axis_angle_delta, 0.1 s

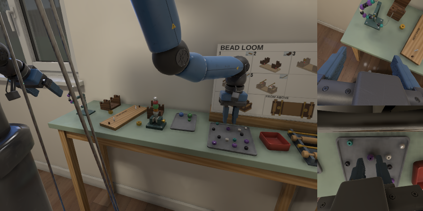R 285 -604 871, 0 0 -100, -27 -96 0, 25. L 372 127 1008, 67 -15 -73, -22 -98 0, 94. Base. Camera -312 -246 1197, 92 -10 -37, -11 -99 -2

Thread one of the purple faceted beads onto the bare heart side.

right position: 0.0 0.0 -1.2
base: 0.0 0.0 0.0
